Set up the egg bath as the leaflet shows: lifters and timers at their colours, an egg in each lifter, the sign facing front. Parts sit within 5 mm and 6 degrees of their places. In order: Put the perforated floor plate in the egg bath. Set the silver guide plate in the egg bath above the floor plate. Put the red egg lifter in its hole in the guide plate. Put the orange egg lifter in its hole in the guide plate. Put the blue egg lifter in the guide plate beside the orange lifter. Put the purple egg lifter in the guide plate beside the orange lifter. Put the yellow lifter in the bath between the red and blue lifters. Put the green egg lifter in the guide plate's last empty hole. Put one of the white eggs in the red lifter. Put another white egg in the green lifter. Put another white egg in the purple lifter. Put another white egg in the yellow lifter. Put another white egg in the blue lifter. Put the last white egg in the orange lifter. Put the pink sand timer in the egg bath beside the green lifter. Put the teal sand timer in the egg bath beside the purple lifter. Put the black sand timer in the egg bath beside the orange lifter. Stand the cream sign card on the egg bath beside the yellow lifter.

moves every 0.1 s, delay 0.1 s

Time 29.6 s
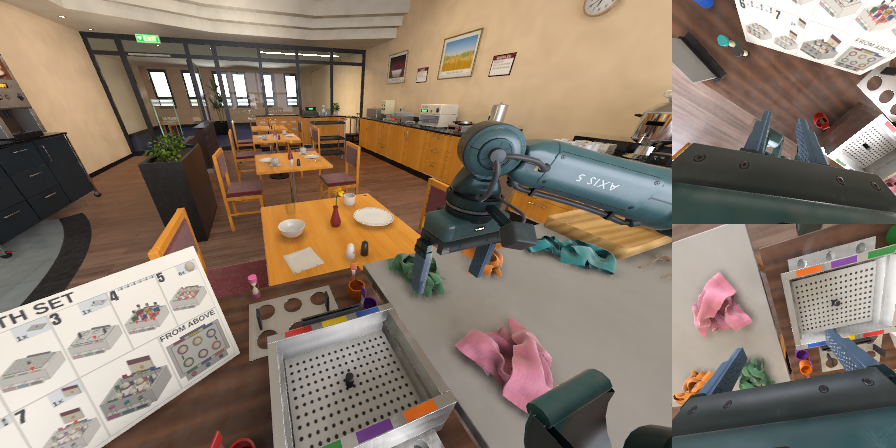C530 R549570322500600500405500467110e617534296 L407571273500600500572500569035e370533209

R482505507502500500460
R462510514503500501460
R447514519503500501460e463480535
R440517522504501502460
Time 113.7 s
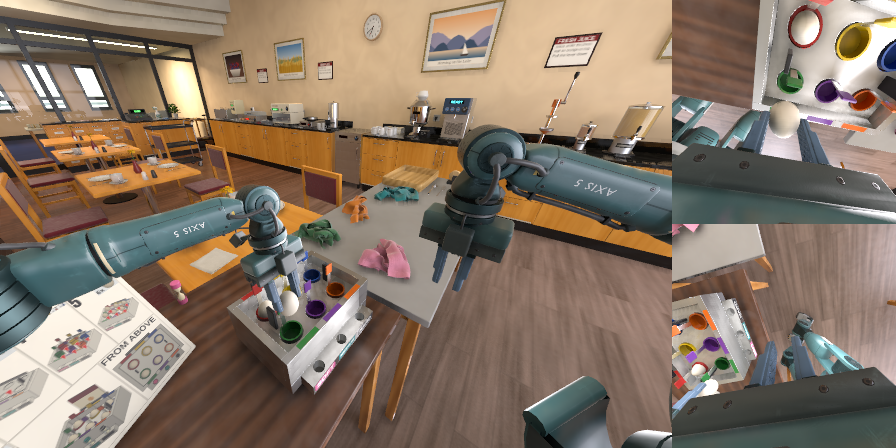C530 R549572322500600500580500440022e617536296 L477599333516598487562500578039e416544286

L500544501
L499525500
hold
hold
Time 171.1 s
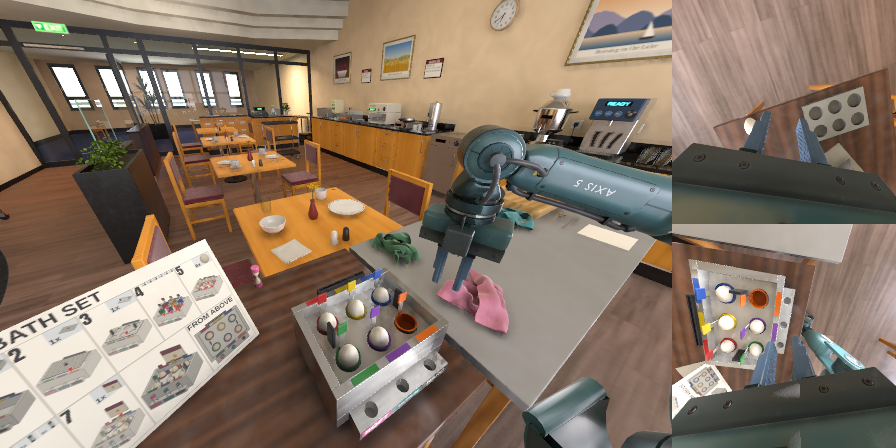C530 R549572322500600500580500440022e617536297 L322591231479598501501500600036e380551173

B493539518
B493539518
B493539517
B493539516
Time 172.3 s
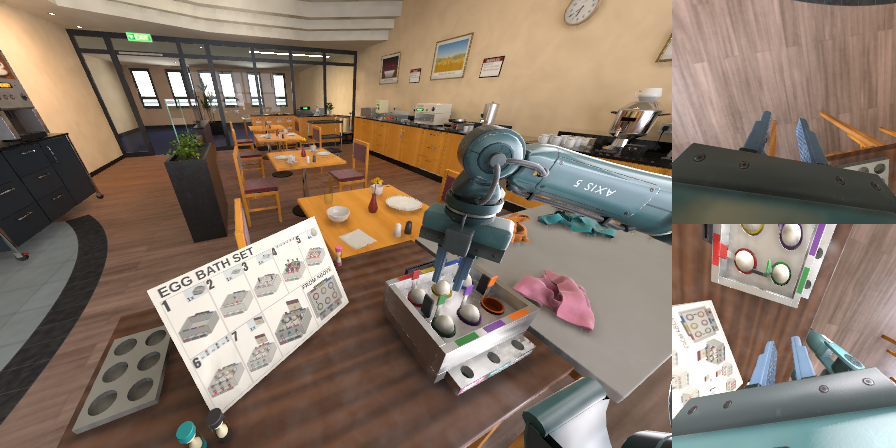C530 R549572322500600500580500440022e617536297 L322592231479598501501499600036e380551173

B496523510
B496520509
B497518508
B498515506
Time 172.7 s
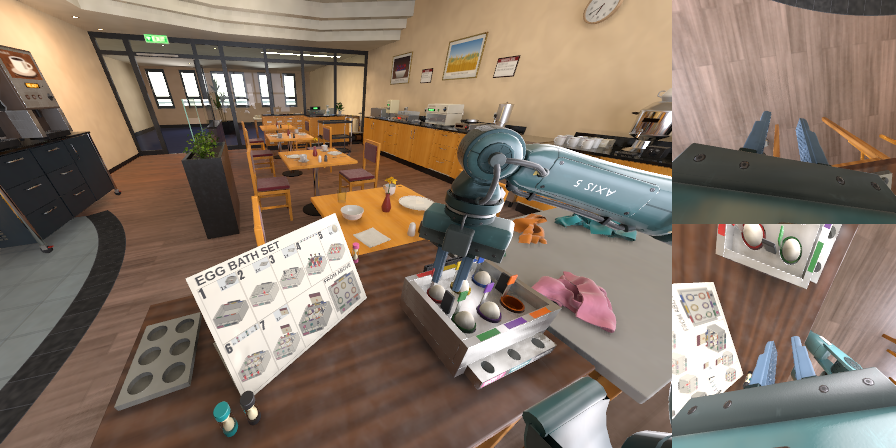C530 R549572322500600500580500440022e617536297 L322592231479598501501500600036e380551173

B498512505
B498508504
B499505502
hold
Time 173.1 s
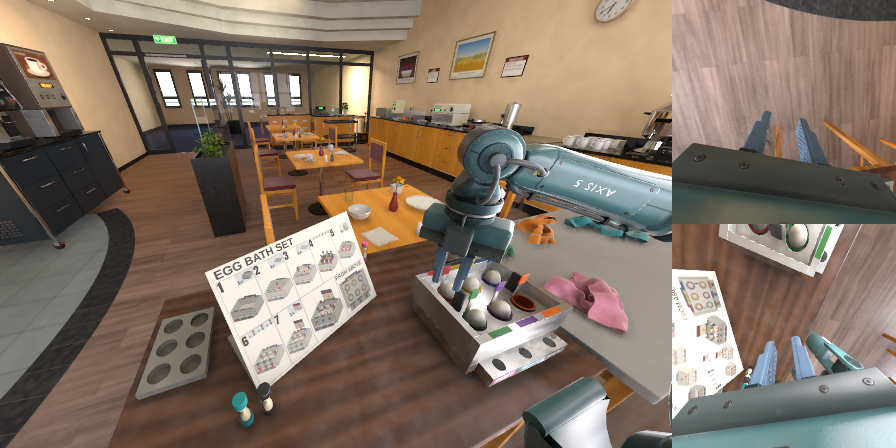C530 R549572322500600500580500440022e617536297 L322592231479598501501500600036e381551173

hold
hold
hold
hold
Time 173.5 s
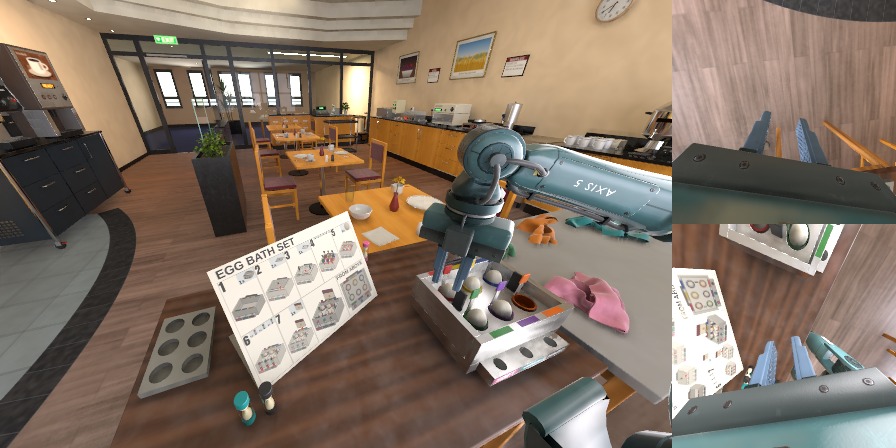C530 R549572322500600500580500440022e617536297 L322591231479598501501500600036e380551173

L503501501500500498526
L517506507500498489500
L533513513500495479500
L547520519501493470500
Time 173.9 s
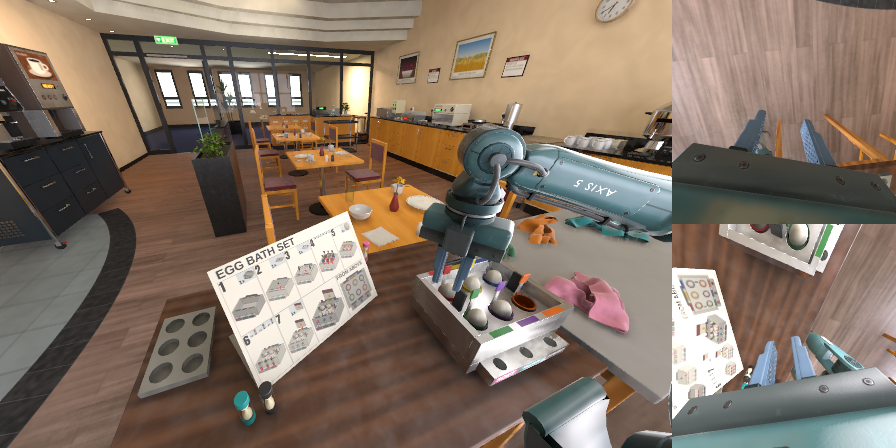C530 R549572322500600500580500440022e617536297 L327593233490599500499499600054e380551174

L555523522503491464500
L557523524504491462500
L557523525505492462500
L556524525506492463500
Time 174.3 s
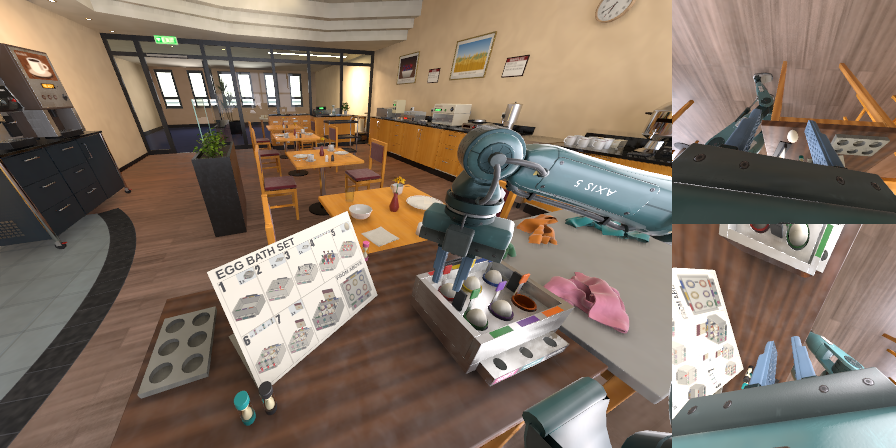C530 R549572322500600500580500440022e617536297 L351603242540591506486500599062e376549180

L554525525508491464500
L551527525509491465500
L548528524509491467500
L545531523510492469500
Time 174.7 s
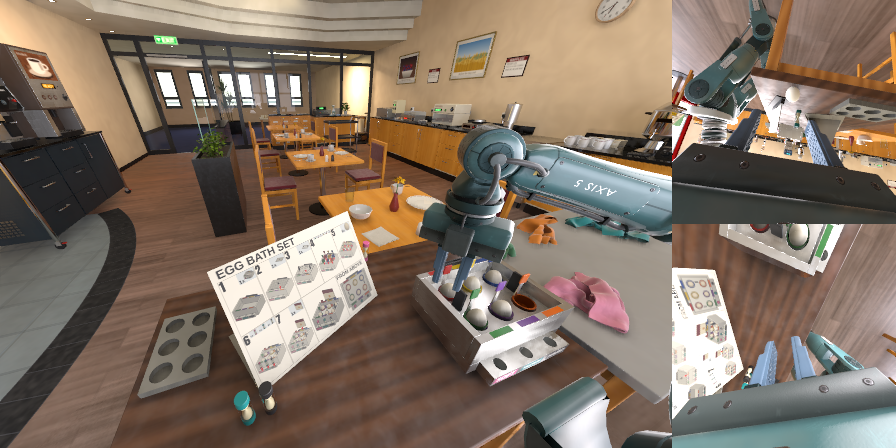C530 R549572322500600500580500440022e617536297 L373614253579557522474500596062e373548188

L541535521510492471500
L536540519509493475500
L530544515508494479500
L520543510506496486500
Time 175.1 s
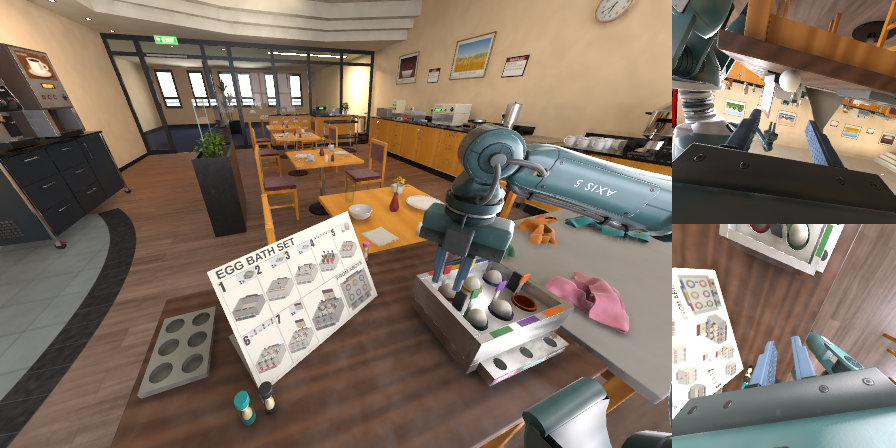C530 R549572322500600500580500440022e617536297 L390629261592518536464500593062e369555208

L511538506504497493500
L505522503502498497500
hold
hold
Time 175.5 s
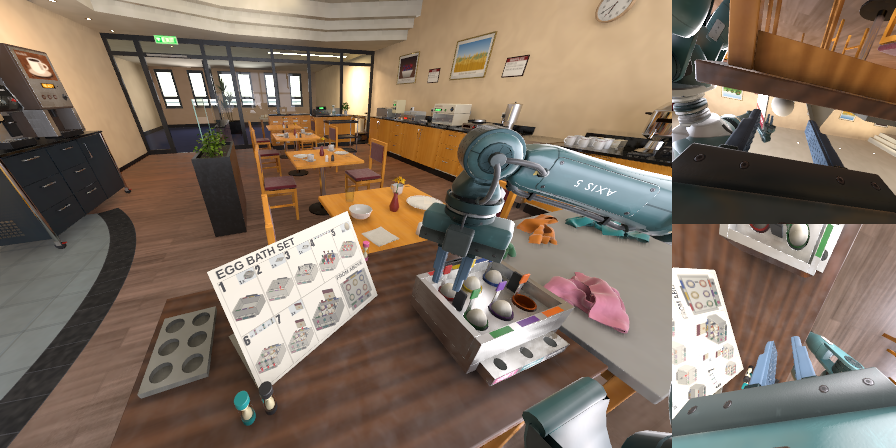C530 R549572322500600500580500440022e617536296 L395642263592506540460500592062e374573221

hold
hold
hold
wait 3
L510500505e499499494
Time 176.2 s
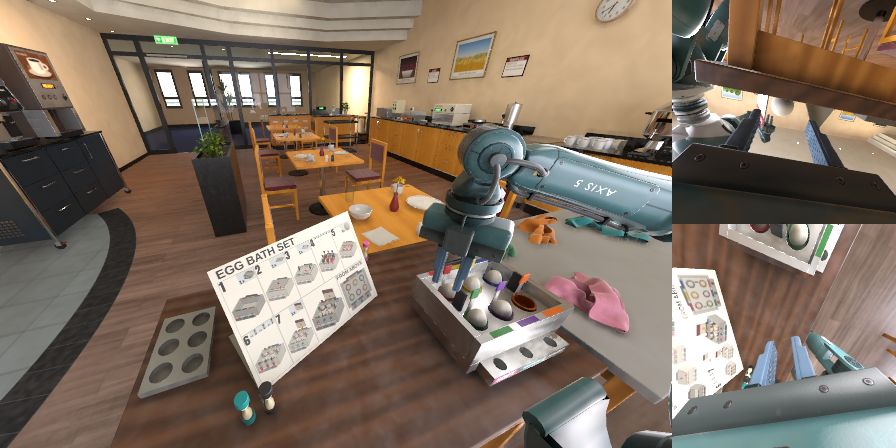C530 R549572322500600500580500440022e617536297 L395642264591507540460500592062e374573221

L521500509e498498492
L526501510e499499491
L525501511500500499500e500501495
L522501510e500501498
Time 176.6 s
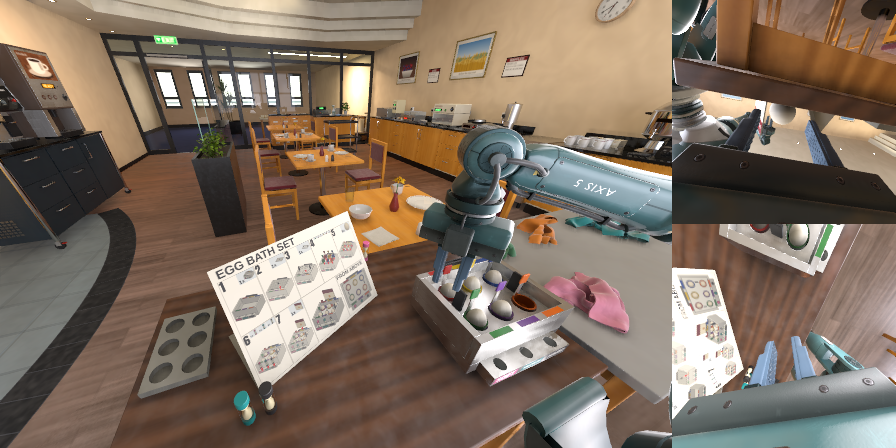C530 R549572322500600500580500440022e617536297 L403642267592506540460500592062e373572218

L518500508
L510500504
hold
L500500500
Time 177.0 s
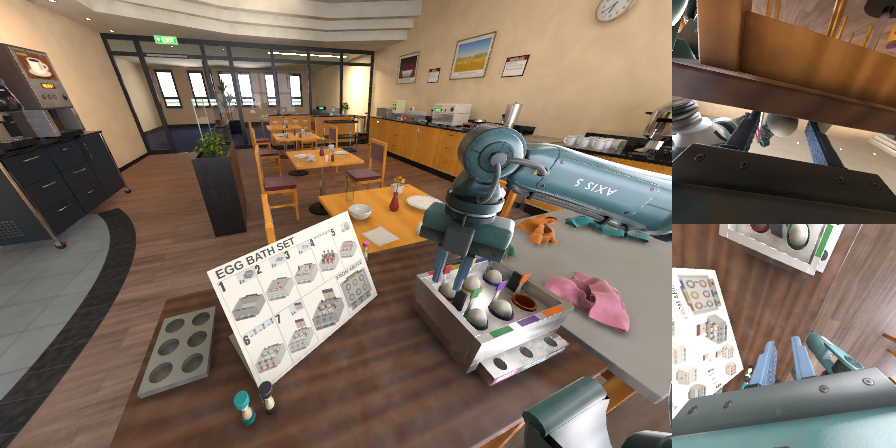C530 R549571322500600500580500440022e617536297 L409642270592506540460500592062e373572218

L500500500500500500497
hold
L499500500500500500497
hold
L500500500500500500497
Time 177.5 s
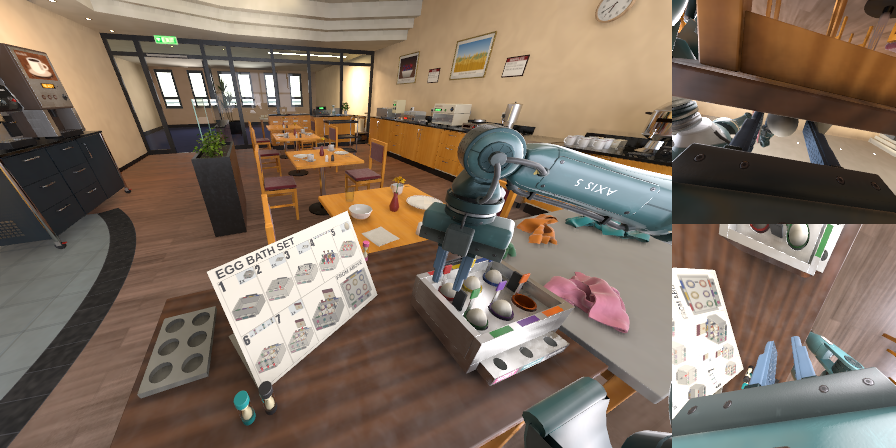C530 R549571322500600500580500440022e617536297 L409642270592506540460500592056e373572218

hold
L500500500500500500497
hold
L500500500500500500497
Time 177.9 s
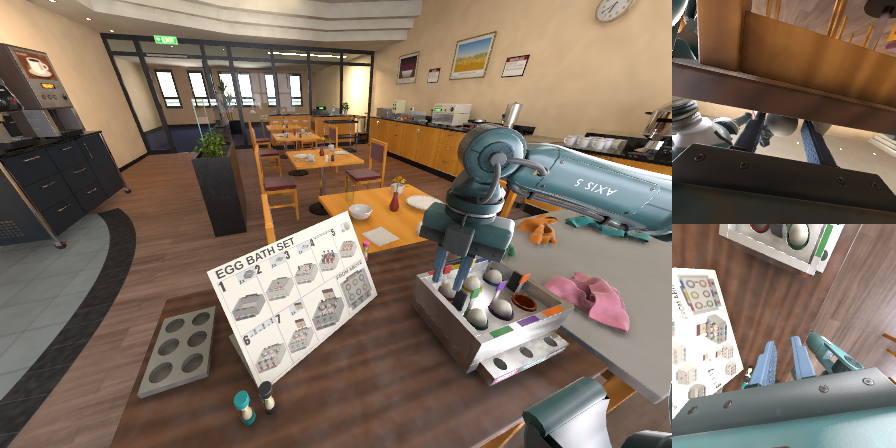C530 R549571322500600500580500440022e617536297 L409642270592506540460500592050e373572218

hold
L500500500500500500497
hold
L500500500500500500497
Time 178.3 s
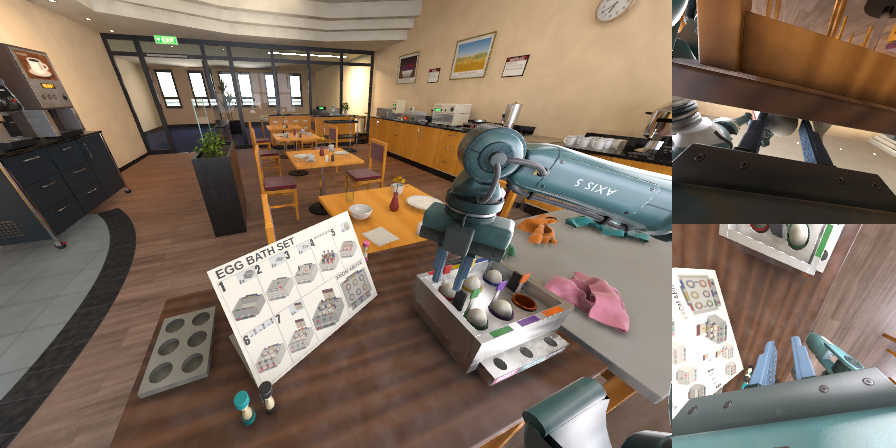C530 R549571322500600500580500440022e617536297 L409642270592506540460500592044e373572218

hold
L500500500500500500497
hold
L500500500500500500497
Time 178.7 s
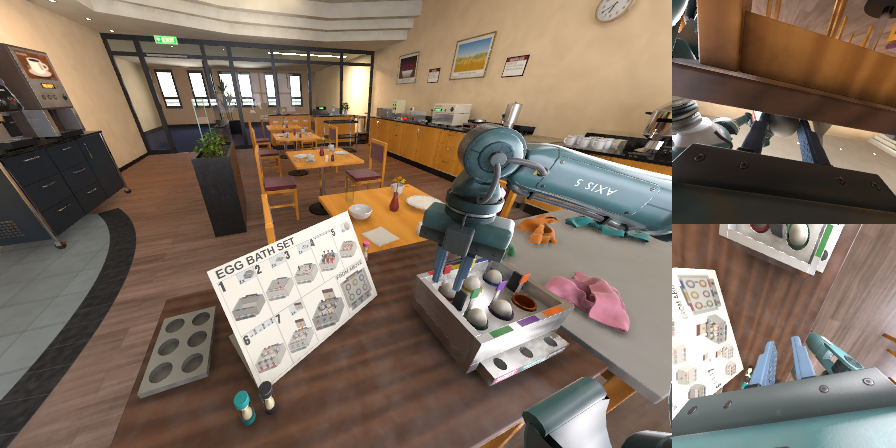C530 R549571322500600500580500440022e617536297 L409642270592506540460500592040e373572218

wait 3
L500484500
L500467500
L502455501499502502500
L504450503498504505500
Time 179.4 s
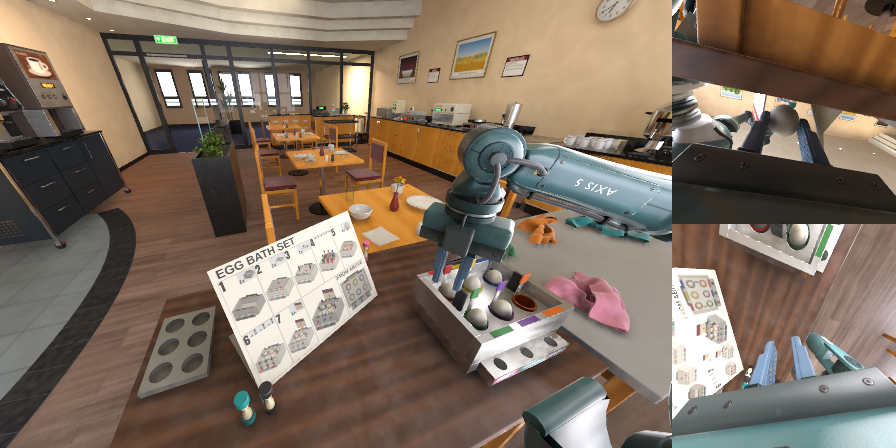C530 R549571322500600500580500440022e617536297 L409636270592506540460500592039e371567213

L508448506497508510500
L513451508495513515500
L517455511495517520500
L519460514495520525500
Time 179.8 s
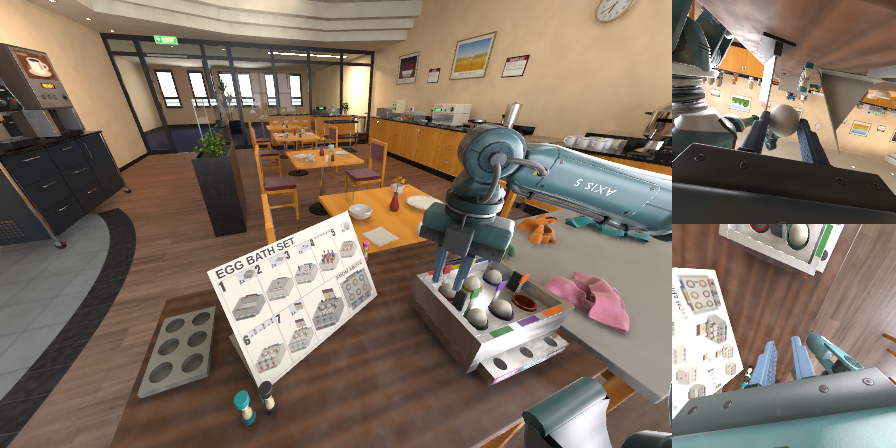C530 R549571322500600500580500440022e617536297 L413614272594521528471500596039e370553201

L519466516496522528500
L518471517498522530500e495487534
L518476518501522530500e496484543
L518479519504523530500e500482549
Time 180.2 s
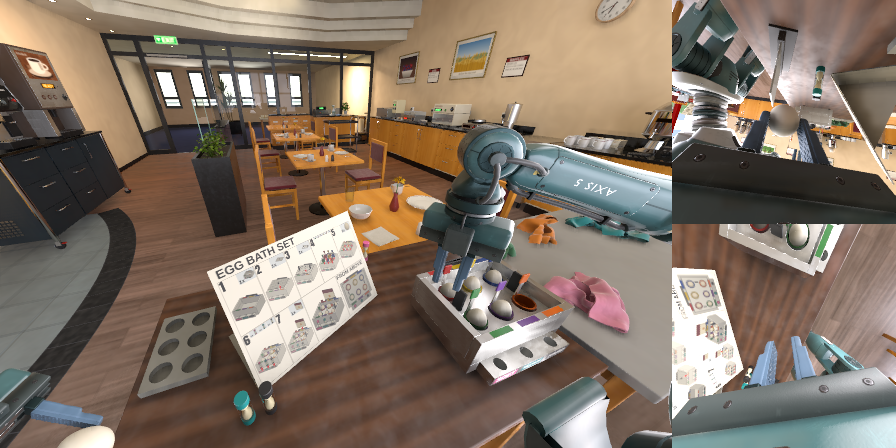C530 R549572322500600500580500440022e617536297 L421599279581558497503500600039e369548208

L517482520507523529500e505479554
L516483521509523529500
L516485522512523528500
L517487524515524527500
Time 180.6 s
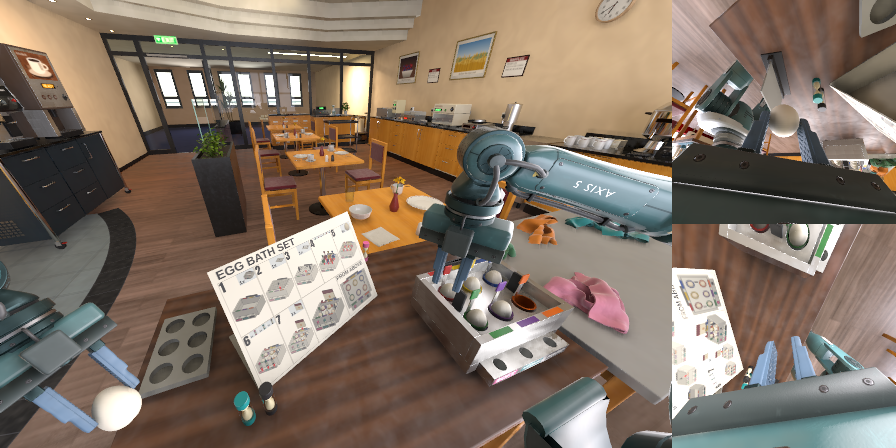C530 R549572322500600500580500440022e617536296 L428591287544588483537500593039e370539230

L517489525517523525500
L517492526518523523500
L517498526519522521500e521480531
L516503525519520518500
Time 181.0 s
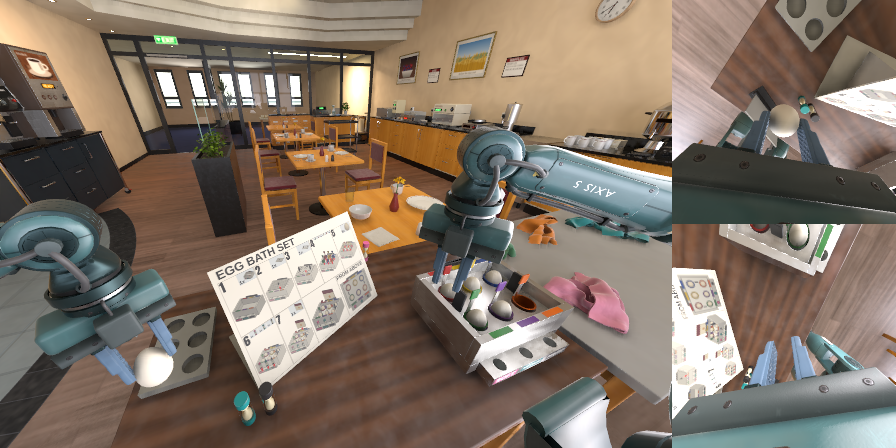C530 R549572322500600500580500440022e617536297 L435587298503600498568500574039e379529248

L510503515513512510500
hold
hold
L500500500
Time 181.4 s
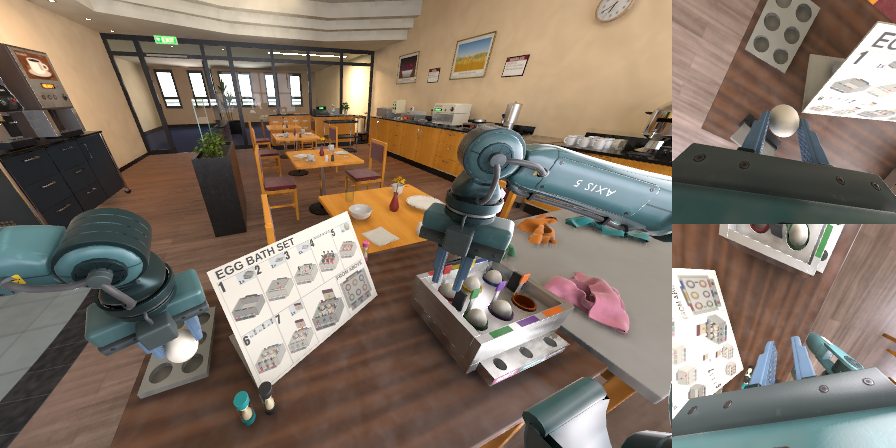C530 R549572322500600500580500440022e617536297 L440587305488598517580500559039e384525255

hold
B500498498
B501495495
L500500500 B502491491
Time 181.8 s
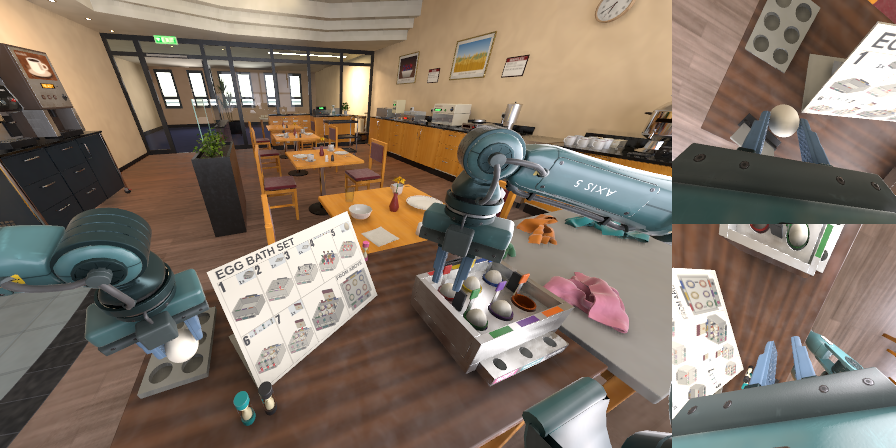C530 R549572322500600500580500440022e617536297 L440587305488598517580499560039e384525255

B503487488
B504483485
B505479481
B505476478
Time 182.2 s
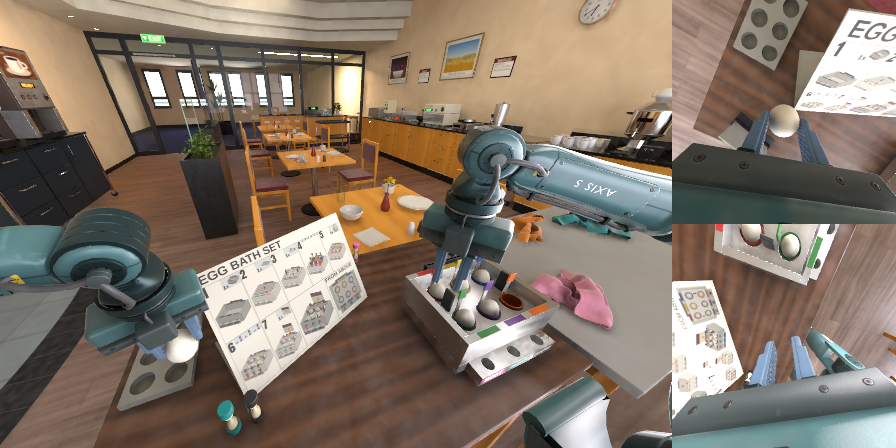C530 R549572322500600500580500440022e617536297 L440587305488598517580499560039e384525255

L501500500500500501500 B505474475
B506472473
B506469471
B507466469
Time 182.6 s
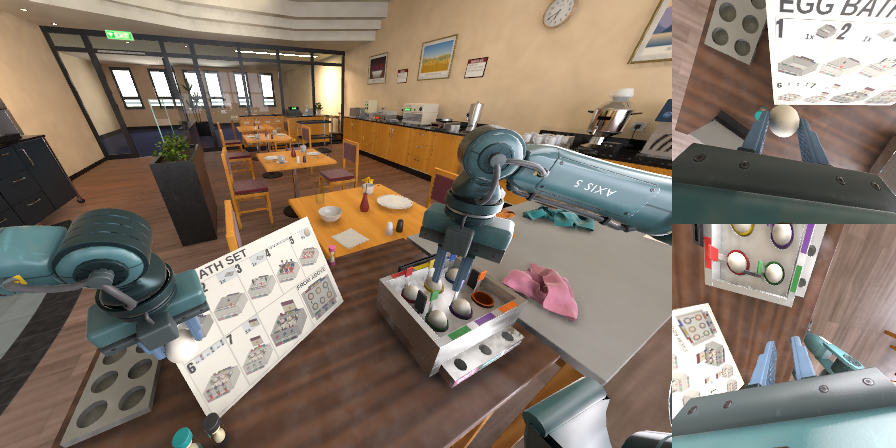C530 R549572322500600500580500440022e617536297 L440588305488598517580500560039e384525256

B507464467
B507463465
B507462464
B508461463
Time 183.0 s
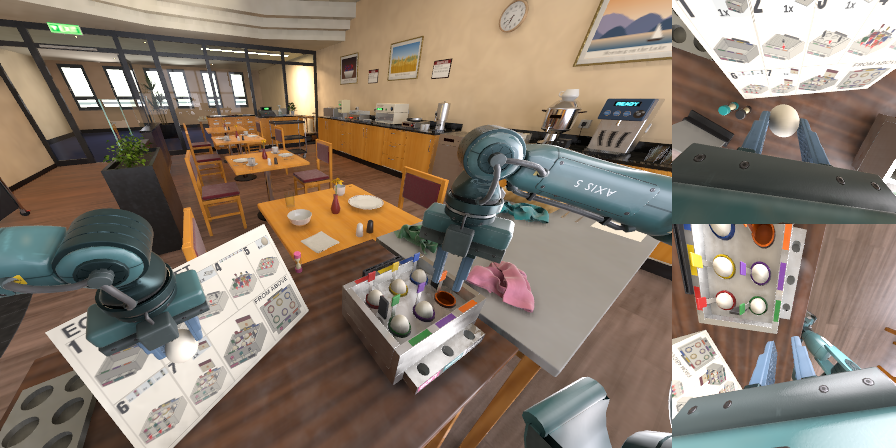C530 R549572322500600500580500440022e617536296 L440588305487598517580500560039e384525255

B508461463
B508460463
B508461464
B507462464
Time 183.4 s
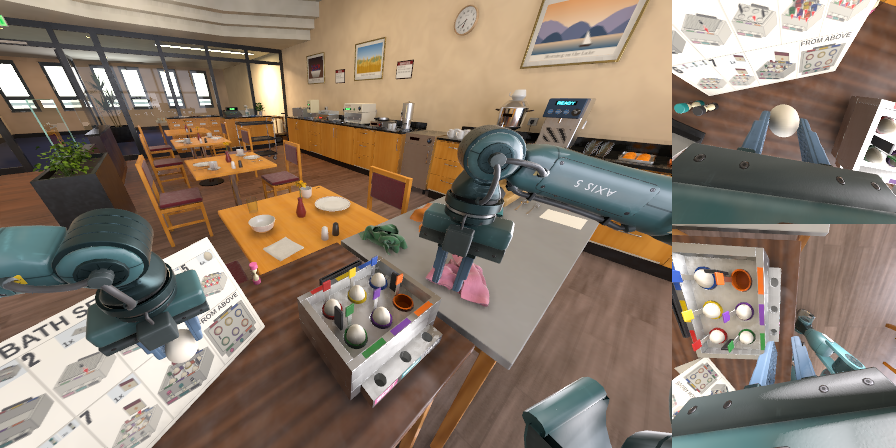C530 R549572322499600500580500440022e617536296 L440588305487598517580500560039e384525255

B507463465
B507465467
B507467469
B506469471
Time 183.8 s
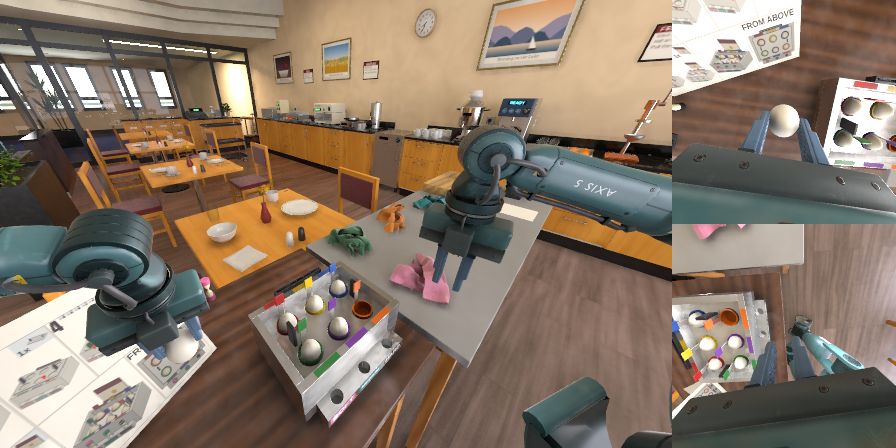C530 R549572322499600500580500440022e617536296 L440587305487598517580500560039e384525255

B506471473
B506474475
B505477478
B504480482
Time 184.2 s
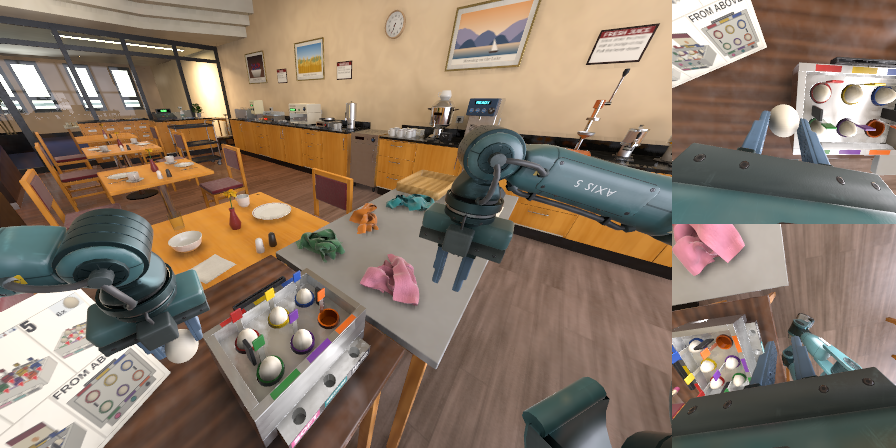C530 R549572322499600500580501440022e617536297 L440587305487598517580500560039e384525256

B503483485
B503487488
B502492491
L499500500 B501496495
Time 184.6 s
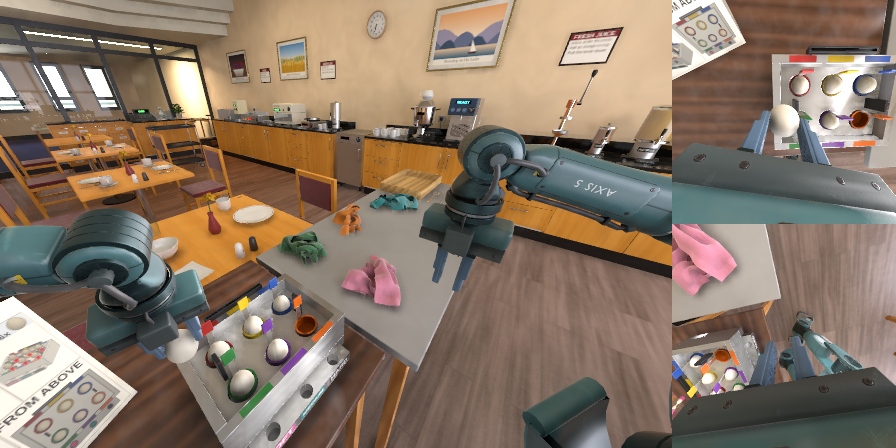C530 R549572322499600500580501440022e617536296 L440587305487598517580500560039e384525255

hold
hold
hold
hold
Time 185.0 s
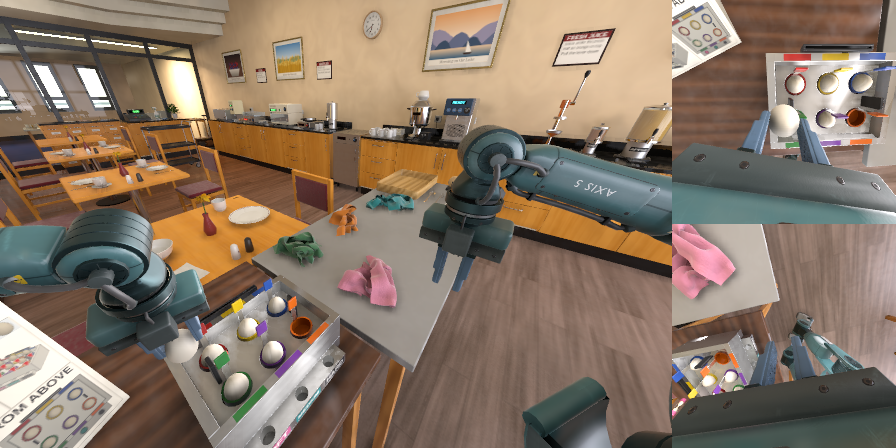C530 R549572322499600500580500440022e617536297 L440587305487598517580500560039e384525256

hold
L514500510500498500500
L529501521500495500500
L540502530500494500500
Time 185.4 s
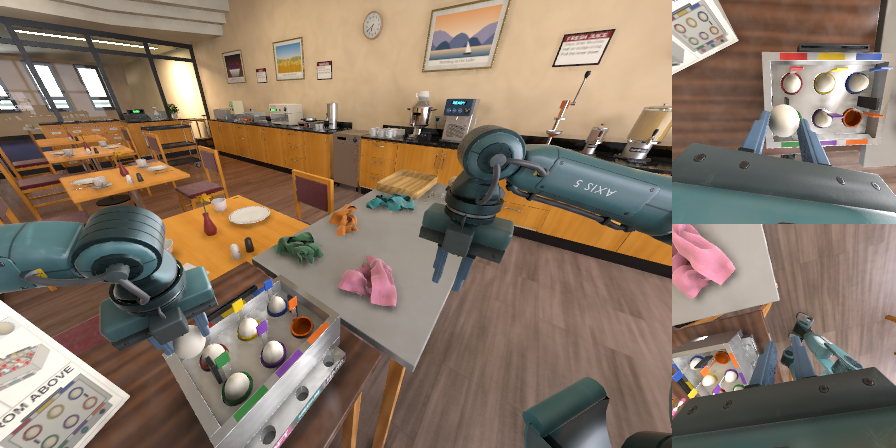C529 R549572322500600500580500440022e617536297 L444588308487598517579500561039e386525258

L546503534500493500500
L549505535500492500500
L549508535500492499500e552503536
L548512535500492499500
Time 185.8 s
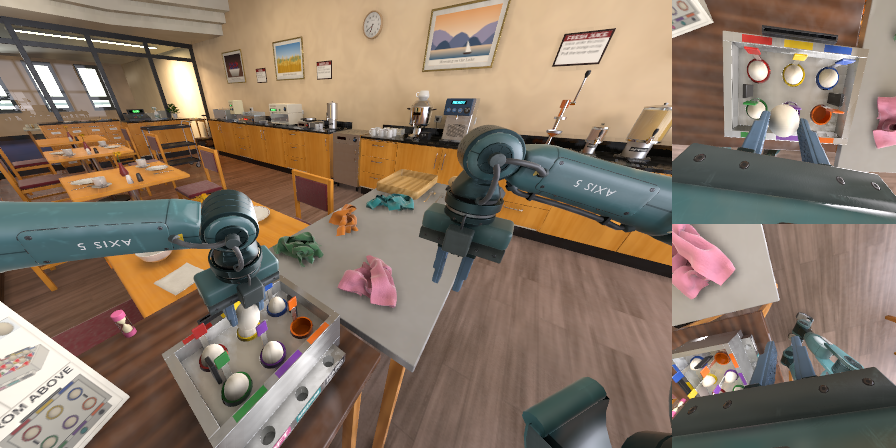C530 R549572322500600500580500440022e617536297 L463589322485598514572501570039e404525276

L546517534501493500500
L537530527501494500500
L527541520501496500500
L513543511
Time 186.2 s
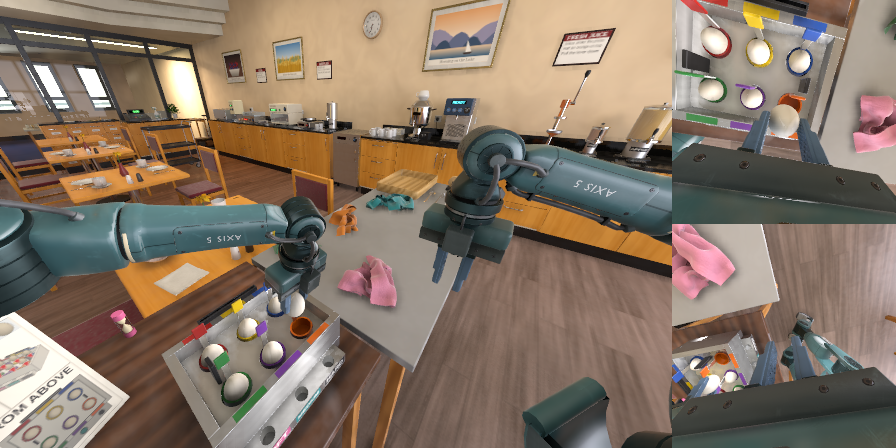C530 R549572322500600500580500440022e617536297 L481600335483598513564501577039e426531288

L504538504
L499522500501500499500
hold
hold
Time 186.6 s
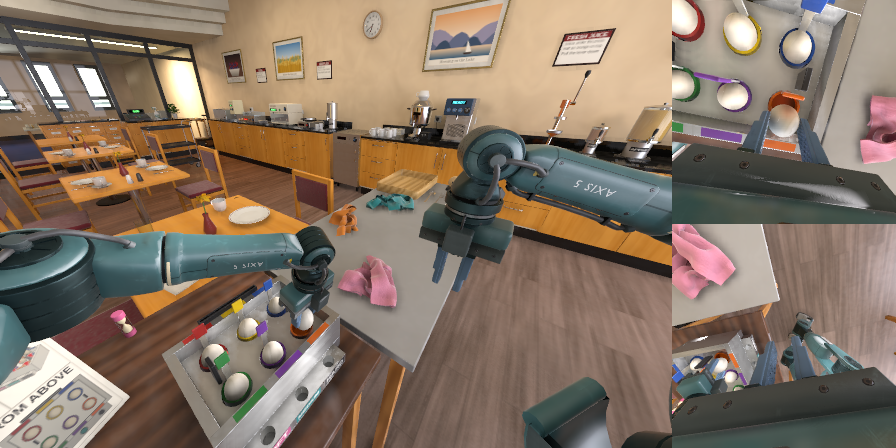C530 R549572322500600500580500440022e617536296 L483612337484598513563500577039e431539290

hold
L496506503
L493512506
L493514505
